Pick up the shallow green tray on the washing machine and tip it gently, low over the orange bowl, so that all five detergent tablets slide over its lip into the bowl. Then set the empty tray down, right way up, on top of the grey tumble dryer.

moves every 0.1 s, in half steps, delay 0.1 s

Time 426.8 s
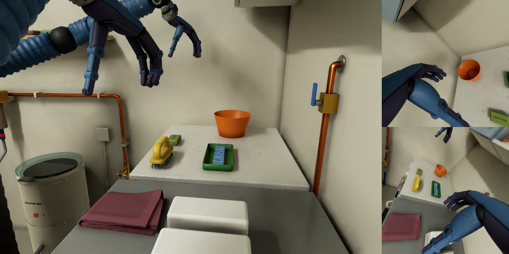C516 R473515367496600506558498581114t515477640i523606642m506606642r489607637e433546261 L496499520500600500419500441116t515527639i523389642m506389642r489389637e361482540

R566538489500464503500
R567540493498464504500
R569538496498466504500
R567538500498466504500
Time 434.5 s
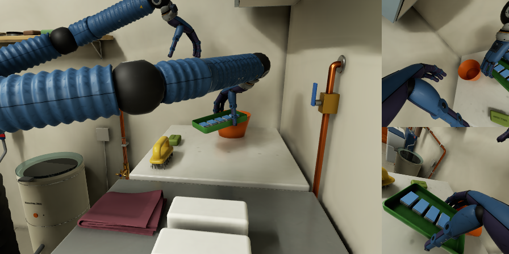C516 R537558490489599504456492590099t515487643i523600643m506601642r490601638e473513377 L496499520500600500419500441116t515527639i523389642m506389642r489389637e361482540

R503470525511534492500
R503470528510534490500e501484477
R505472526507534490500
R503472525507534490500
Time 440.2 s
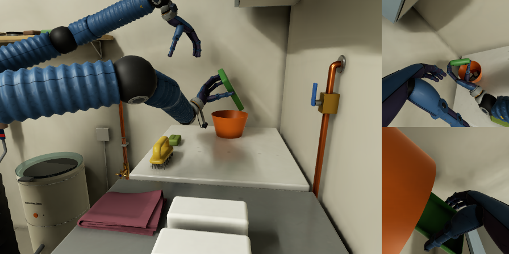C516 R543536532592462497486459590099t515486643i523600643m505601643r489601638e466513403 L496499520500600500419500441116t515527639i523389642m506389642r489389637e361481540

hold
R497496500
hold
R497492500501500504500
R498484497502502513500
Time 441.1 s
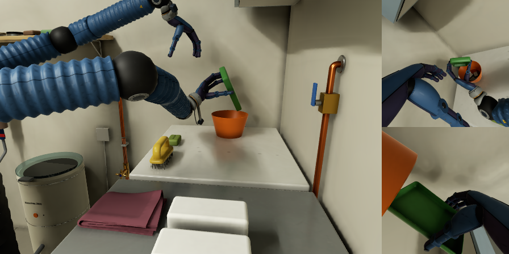C516 R543532529598480493497454589099t515486643i523600643m505601643r489601638e467507396 L496499520500600500419500441116t515527639i523389642m506389642r489388637e361481540

R498476447507510537500
R498476440508512534500
R499482431509512533500e510486450 Le509510496
R498484427509514533500e509486451
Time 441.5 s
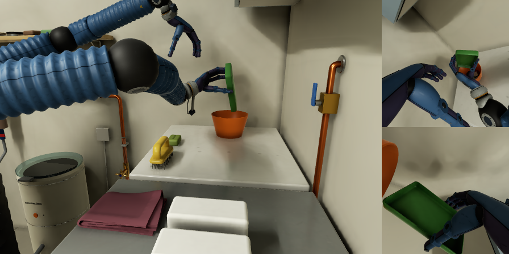C516 R543530517599506485516451586099t515486643i523600643m505601643r489601638e470502384 L496499520500600500419500441116t515527639i523389642m506389642r489388637e362482540

R499484421511516532500t499529505r501495500e508488447
R497488418510516530500e508494444
R499488414511516529500e509500441
R497486412511518529500e506496441
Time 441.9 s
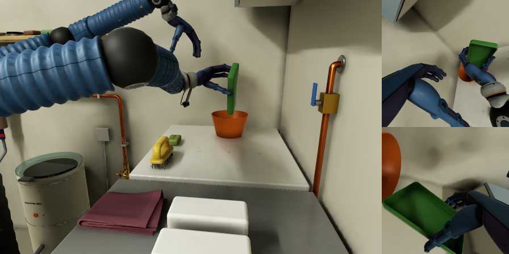C516 R543529499592530477536451579100t514486643i523600643m505601643r489601638e472499369 L496499520500600500419500441116t515527639i523389642m506389642r489389637e361481540

R498492410513518528500e506502444
R501492410512518526500e504504438
R501494407513518525500e504510438
R501494407513518525500e501508434
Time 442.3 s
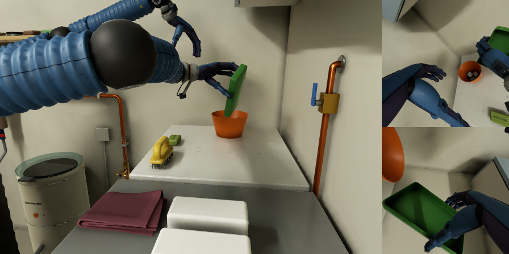C516 R543530479581550469555453569100t514486643i523600643m505601643r489601638e472499354 L496499520500600500419500441116t515527639i523389642m506389642r489388637e362482540

R502492404515518524500e500508436
R502498404515518524500t502529505e499514434
R502500404515518524500e497516435
R504500405517518523500e493514430
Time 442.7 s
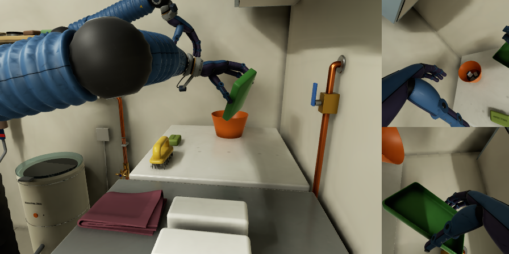C516 R543531459566567467571457556099t514486643i523600643m505601643r489601638e471500338 L496499520500600500419500441116t515527639i523389642m506389642r489389637e361482540

R506502404518518521500e492516432
R508506402518520521500e490518433
R510506403518518521500e489520434
R510508403520518520500e485522429
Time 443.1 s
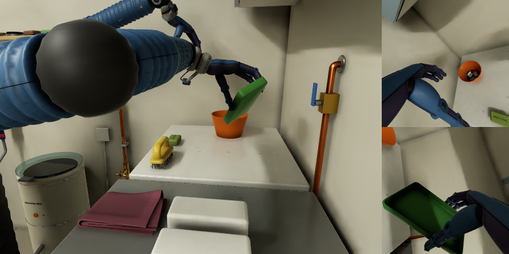C516 R544533438550581469584463540099t515487643i523600643m505601643r489601638e469503322 L496499520500600500419500441116t515527639i523389642m506389642r489388637e361482540

R512512404519518519500e483526430
R513514406520518517500e483526436
R514516405521518519500e479522434 L496496501
R516518404521518519500
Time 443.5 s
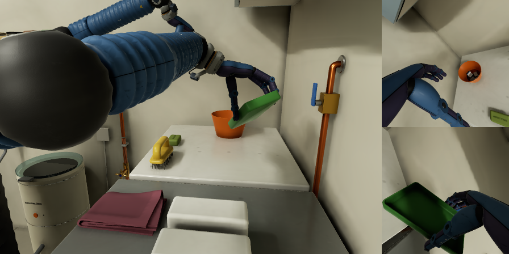C516 R546538418534591477593471523099t515487643i523600643m505601643r489601638e464508306 L496499520500600500419500441116t515527639i523389642m506389642r489388637e361482540

R518518407523516518500
R518522410525516517500
R518528410526516515500
R519530411526516515500e469524441
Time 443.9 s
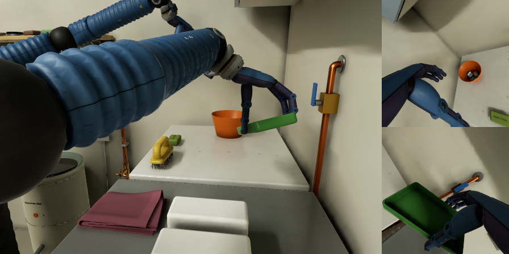C516 R550543399520598490598481507098t515487643i523600643m505601643r489601638e458514291 L496499520500600500419500441116t515527639i523389642m506389642r489389637e361482540

R520536413525516514500e468522444
R520540416525516514500e468522447
R518554417524514512500
R519560421523514511500
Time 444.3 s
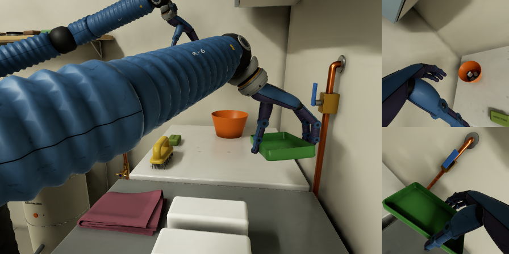C516 R554553381509599507599492493098t515487643i523600643m505601643r489601638e450519278 L496499520500600500419500441116t515527639i523389642m506389642r489389637e361482540

R516572431519512506500
R514582445514510505500
R507582465508506504500
R501574484504504502500
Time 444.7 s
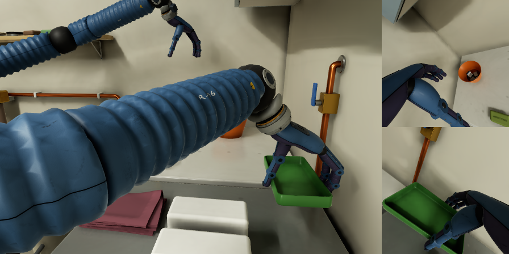C516 R557570368504598519599498485098t515487643i523600643m505601643r489601638e445524272 L496499520500600500419500441116t515527639i523389642m506389642r489388637e361482540

R499560496502502499500
R497546500t501529505m501489500r500495501
R497536500
R497530500e509500508
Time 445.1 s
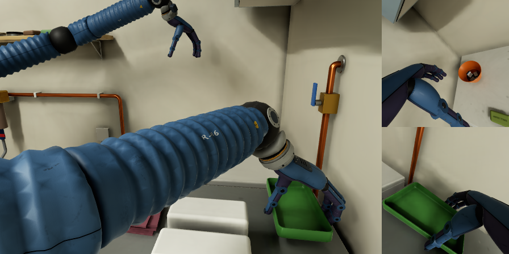C516 R558583367505598520599499484099t515486643i523600643m506601643r489601638e444526271 L496499520500600500419500441116t515527639i523389642m506389642r489389637e361482540

R497520500
R497508502
hold
R497502500
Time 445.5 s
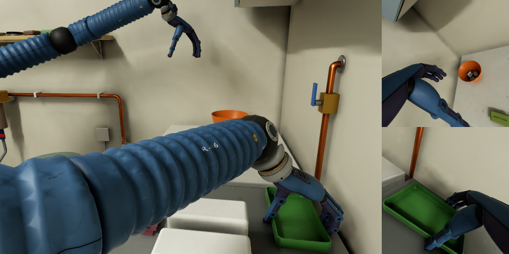C516 R558587367505598520599499484099t515486643i523600643m506601643r489601639e444526271 L495499520500600500419500441116t515527639i523389642m506389642r489388637e361482540

R497502500
hold
Rt501522504i499484501m500492500r500497500
R497504500t500507502i500495501m500497500r500499500
R497506500t500499500i500501500m500501500r500501500
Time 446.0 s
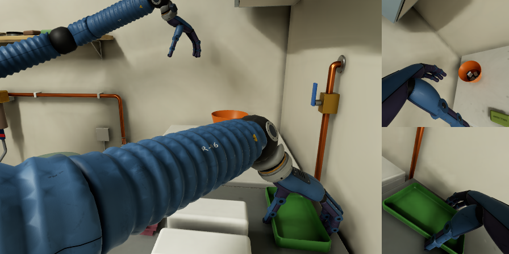C516 R558587367505598520599499484099t515487643i523600643m506601643r489601638e444526271 L496499520500600500419500441116t515527639i523389642m506389642r489388637e361482540

R496506501t500499498
Rt500499498i500501500r500501500
Ri500501500m500502501r500501500
R497502500t500497498i500503500m500504501r500503500
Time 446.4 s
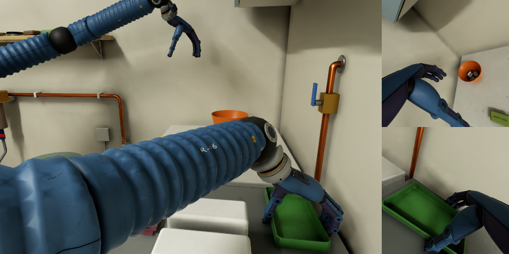C516 R558588367506598520599497483102t515485641i523602643m506601642r489602638e444526271 L495499520500600500419500441116t515527639i523389642m506389642r489388637e361482540

R497494500t500493499i500507500m500509501r500507500
R498482501t500492499i500507500m499513501r500508499
R498458501t500493499i500505500m499512500
R497432502t500495498i500502499m500503499
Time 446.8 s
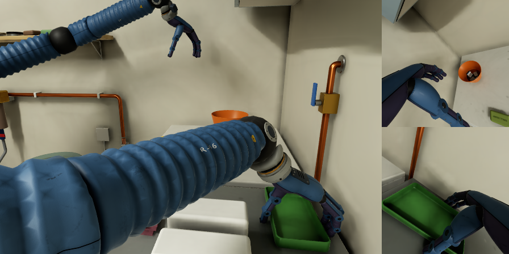C516 R558586367505598520599498484116t515476640i523609643m506612643r489610638e444525271 L496499520500600500419500441116t515527639i523389642m506389642r489389637e361482540

R496414501m500498499
R494404499m500496500
R490398500i500501500m500498500
R480404500
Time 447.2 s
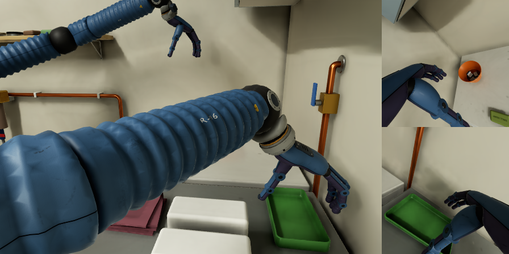C516 R557568367505598520599498484116t515472638i523610642m506612642r489611638e444523271 L495499520500600500419500441116t515527639i523389642m506389642r489389637e361482540

R459422498
R442444496
R445466496e485496479
R462484498e491496487
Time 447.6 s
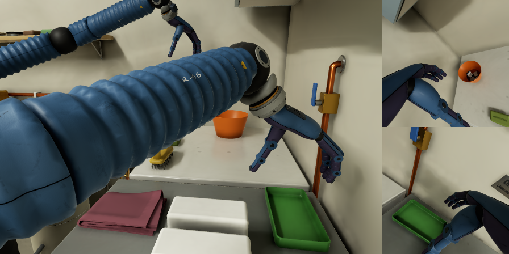C516 R549554366505598520599498483116t515472638i523611642m506611642r489611638e440522267 L496499520500600500419500441116t515527639i523389642m506389642r489388637e361482540

R480494500e498498497
hold
R498496501
hold
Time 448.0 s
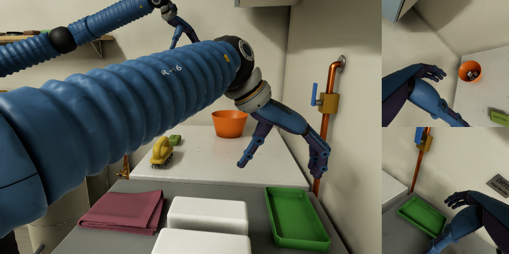C516 R545554366505598520599498484116t515472638i523611642m506611642r489611638e439522266 L496499520500600500419500441116t515527639i523389642m506389642r489388637e361482540

R496494501
hold
R496494501
R497494502
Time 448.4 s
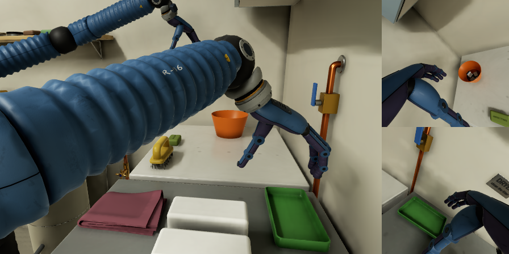C516 R545553366505598520599499484116t515472638i523611642m506611642r489611638e439522266 L496499520500600500419500441116t515527639i523389642m506389642r489389637e361482540

hold
hold
hold
hold
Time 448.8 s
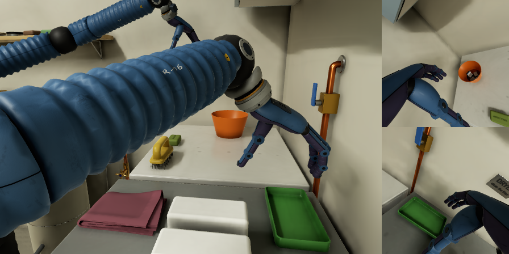C516 R545553367505598520599499484116t515472638i523611642m506611642r489611638e439522266 L496499520500600500419500441116t515527639i523389642m506389642r489388637e361482540

hold
hold
hold
hold
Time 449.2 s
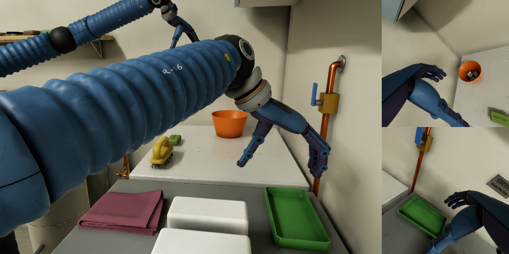C516 R545553367505598520599499484116t515472638i523611642m506611642r489611638e439522266 L496499520500600500419500441116t515527639i523389642m506389642r489389637e361482540

hold
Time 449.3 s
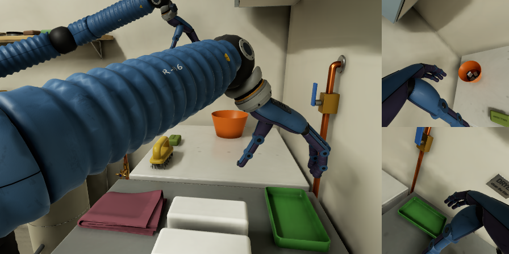C516 R545553367505598520599499484116t515472638i523611642m506611642r489611638e439522266 L496499520500600500419500441116t515527639i523389642m506389642r489388637e361482540

hold
hold
hold
hold
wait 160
done
